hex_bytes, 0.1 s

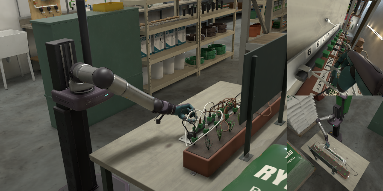R 242 747 1430, 76 40 -51, 56 0 83, 0, tips 18 36 106, 18 58 108, 7 45 63, -10 43 56, -22 42 50. Base. Camera 845, -2 38 93, 100 6 0

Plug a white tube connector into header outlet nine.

80D7FF804800800800FFF8008008008008008008008008008008008007FD800811800800800
